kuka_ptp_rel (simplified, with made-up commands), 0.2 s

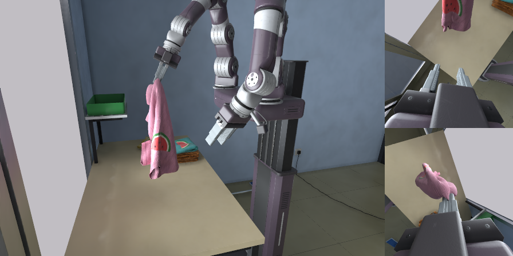R joints -37 17 -3 114 -28 33 -21, 443 30 539, 45 2 -89, 88 -20 44, 3. L joints 54 -2 52 112 58 40 -173, 299 312 382, 39 -39 -84, -88 -44 -21, 44. Torso joints 958. Base. Camera 556 961 639, -25 -92 -30, -96 27 0

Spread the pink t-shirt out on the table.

R: PTP_REL {A1 -0.48, A2 -1.42, A3 -0.52, A4 2.78, A5 2.99, A6 -0.64, A7 3.93}
R: GRIP(0.0)
L: PTP_REL {A1 -1.55, A2 -3.05, A3 5.87, A4 -4.50, A5 -3.78, A6 -2.67, A7 0.46}
